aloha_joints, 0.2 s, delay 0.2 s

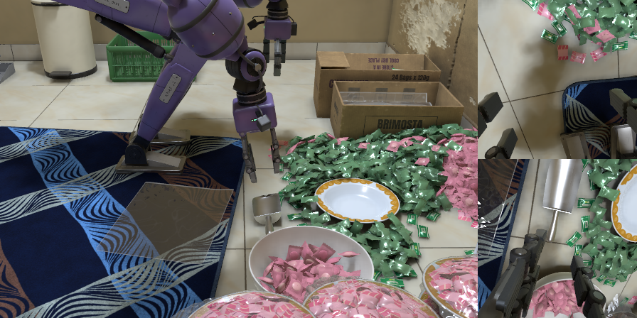R joints 15 63 -24 91 40 -32 -60, 335 -448 201, 17 0 -99, 99 1 17, 42. L joints 33 17 -19 107 7 -91 31, 397 100 260, -1 0 -100, 0 -100 0, 128. Torso joints 124. Camera 276 -1444 745, 0 88 -47, 100 0 0
[0.569, 0.290, -0.337, 1.859, 0.122, -1.591, 0.542, 1.00, 0.260, 1.102, -0.425, 1.588, 0.691, -0.560, -1.042, 0.33, 0.124]

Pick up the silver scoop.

[0.570, 0.295, -0.335, 1.911, 0.109, -1.611, 0.548, 1.00, 0.246, 1.141, -0.424, 1.632, 0.654, -0.538, -0.971, 0.33, 0.082]
